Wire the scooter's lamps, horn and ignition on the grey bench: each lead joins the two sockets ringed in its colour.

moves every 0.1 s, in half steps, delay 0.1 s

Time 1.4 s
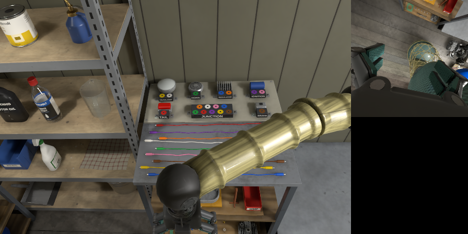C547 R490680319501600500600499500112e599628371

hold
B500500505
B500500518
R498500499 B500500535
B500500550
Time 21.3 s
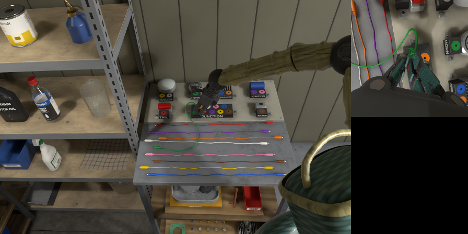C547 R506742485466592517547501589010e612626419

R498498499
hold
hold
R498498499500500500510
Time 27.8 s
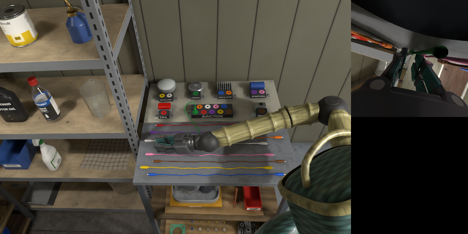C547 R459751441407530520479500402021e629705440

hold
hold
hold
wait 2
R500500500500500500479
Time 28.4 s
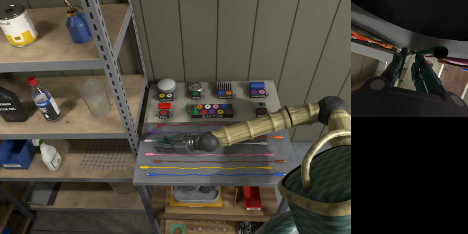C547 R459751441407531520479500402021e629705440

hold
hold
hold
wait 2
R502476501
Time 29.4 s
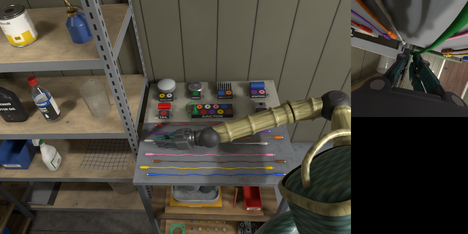C547 R460743442407532519480500402010e630695440

R503450527497492485500e469338477
R503462527499490481500e450334466
R500470528498490480500
R500472528498490480500
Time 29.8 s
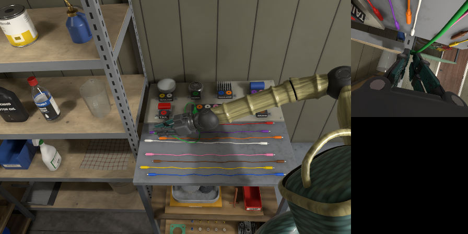C547 R461732449410542512487500401010e624663435

R500472528498490480500
R501472533498488476500e402358422
R502472540499484469500e384370413
R503470546502480464500e383402418
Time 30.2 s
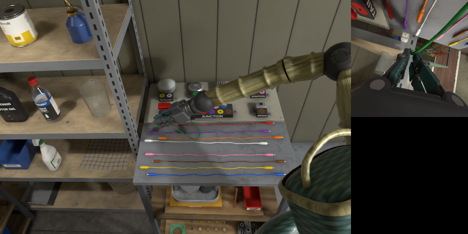C547 R461726456417555504495499400010e608632422

R506472552503476460500e382438429
R510476562504468454500e371470439
R513478568510462448500e368500456
R516482567513458445500
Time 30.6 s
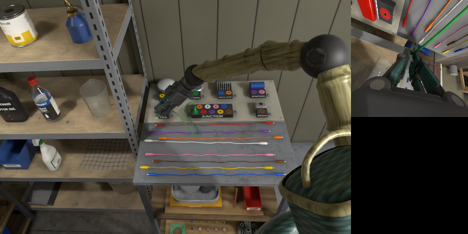C547 R463720468436577491514500401010e583617407

R522488566518456450500
R528496563521452452500e421562505
R535500562524450456500e445562514
R541506561525448461500e465552517
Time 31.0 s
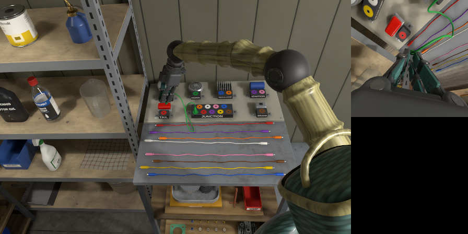C547 R468715482474596486546500411010e561626404

R546512559529446466500e482536515
R552518558532446470500e493514505
R559520558531444474500
R564524556530444480500
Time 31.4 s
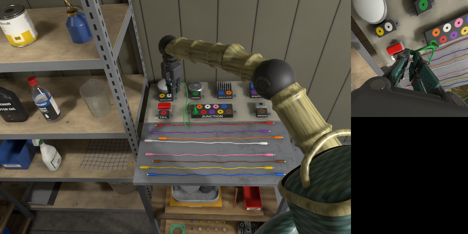C547 R478716495502600502577500436010e556633406

R569534557529448487500
R573546557525452489500
R570556550517462494500
R554564538508480498500
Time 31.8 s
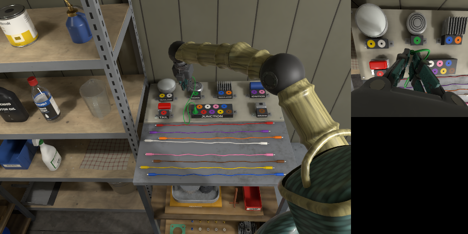C547 R494722508509596525595499469010e562628406

R537562524
R516548512e511518516
R505528503
R501512498
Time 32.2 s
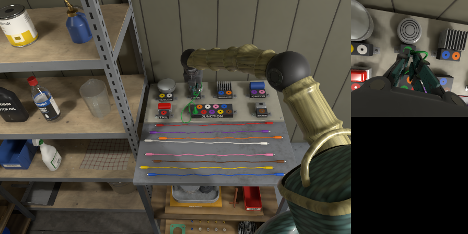C547 R502734514507595529597499478010e566631410

R500504500502498501500
R498500499
R500500500500500500500
R498502499
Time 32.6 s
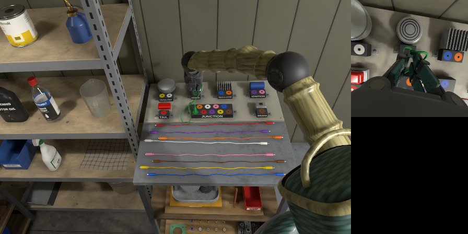C547 R502735514507595530598500479010e567631411

R495504501
R492506502
R492508502
R495508501
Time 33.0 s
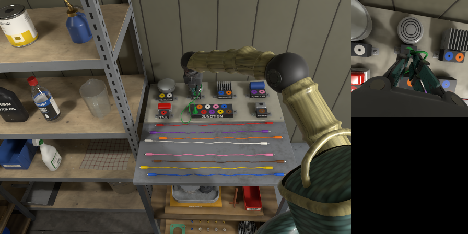C547 R501736515507595530598500478010e566632411

R496510500
R498510499
R500512500
R500512500
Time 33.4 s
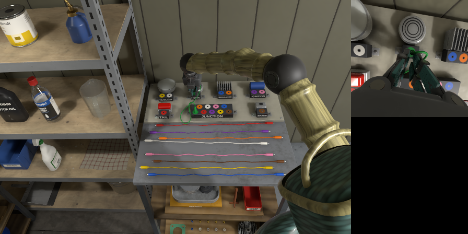C547 R501738515507595530598500478010e565634411

R500512500
R500514500
R500518500498500499500
R500522500
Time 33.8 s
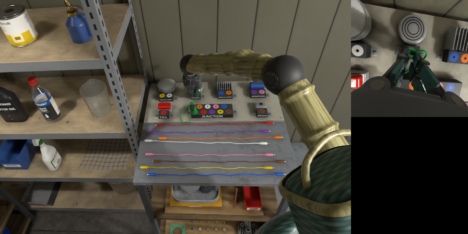C547 R500740515507595531598500478011e564634411

R500524500
R500528500
R500532500
R500536500
